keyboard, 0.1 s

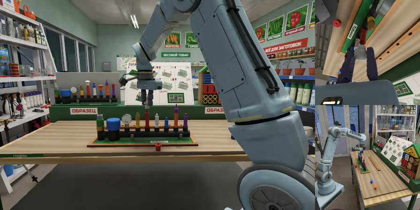R -50 110 663, 0 100 -1, -72 0 69, 25. Base. Camera 288, 0 18 98, 100 0 0

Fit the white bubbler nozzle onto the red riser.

> f2 x9
